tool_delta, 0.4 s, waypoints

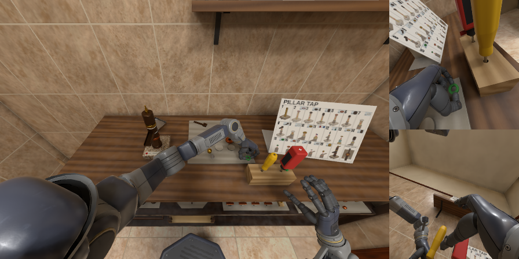R 331 437 171, -46 -7 89, -5 -99 -11, 96, tips 15 -12 123, 21 106 124, 4 106 125, -13 107 122, -28 104 102. L 278 590 383, 5 97 -25, -98 0 -18, 12, tips 17 -28 106, 18 -65 108, 6 -45 63, -10 -43 56, -22 -42 50. Base. Head 18 44. Camera 612, 0 70 72, 100 0 0

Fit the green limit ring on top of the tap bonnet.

R501500500500500500500t500500500i500500500r500500500 L480622396504500485488t500497499i501505498m500500500r500500500l500500500 B500500500
